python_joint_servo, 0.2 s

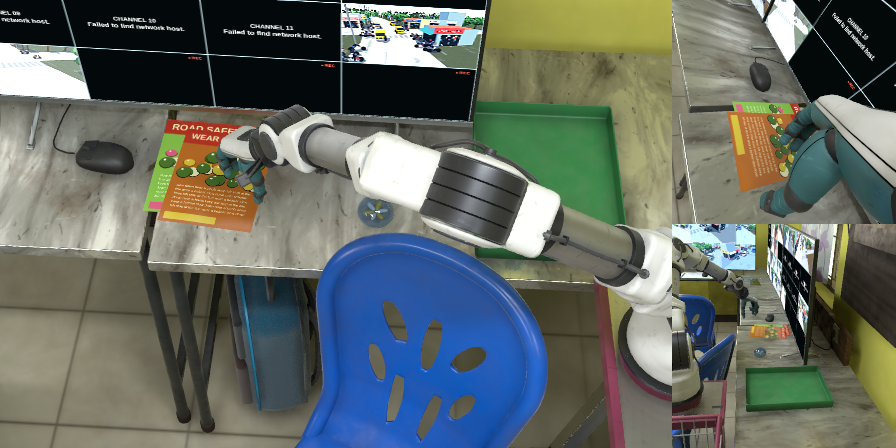R joints -13 51 -48 91 47 21 -6, 948 -361 145, 0 0 -100, 69 -72 1, 60, tips 16 9 124, 21 84 125, 4 85 125, -9 32 69. Camera 727 697 1490, 4 -59 -81, -100 -6 0
arm.servo_j([-0.221, 0.890, -0.844, 1.586, 0.823, 0.365, -0.101])
arm.gripper.move(0.060)
arm.move_thumb(0.016, 0.009, 0.124)
arm.move_index(0.021, 0.084, 0.125)
arm.move_middle(0.004, 0.085, 0.125)
arm.move_ring(-0.009, 0.032, 0.069)

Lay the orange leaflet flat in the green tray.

arm.servo_j([-0.195, 1.021, -0.876, 1.474, 0.843, 0.396, 0.017])
arm.move_middle(0.004, 0.084, 0.125)
arm.move_ring(-0.009, 0.033, 0.067)
